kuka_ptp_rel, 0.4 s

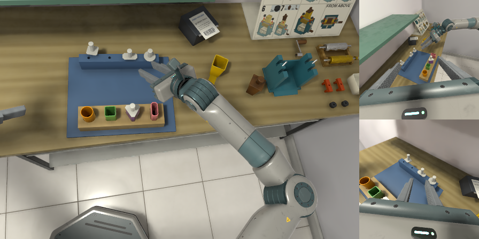R joints 79 37 -77 101 -108 46 13, 737 -32 1015, 47 63 -62, 79 -61 -1, 40. L joints 58 63 -13 142 -91 79 32, 492 230 1219, 64 -57 -51, -65 -76 4, 128. Torso joints 689. Base. Camera 318 -108 1773, 34 -7 -94, 22 -96 16

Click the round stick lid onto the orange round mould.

R: PTP_REL {A1 -1.78, A2 -5.72, A3 -0.81, A4 -10.01, A5 -8.33, A6 -1.34, A7 6.62}
L: PTP_REL {A1 -0.05, A2 0.02, A3 0.03, A4 0.10, A5 -0.03, A6 -0.03, A7 0.06}
